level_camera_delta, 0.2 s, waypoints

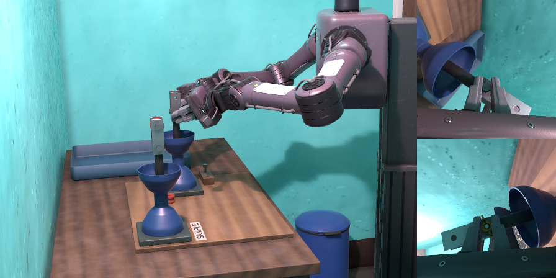R -117 436 1942, -49 15 -86, 23 97 4, 14. L -103 435 1879, -78 38 50, -49 -86 -11, 12. Base. Camera 683, -1 26 97, 100 3 0

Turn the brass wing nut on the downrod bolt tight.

R501500500500500496486 L501499500500500500488 B500500500
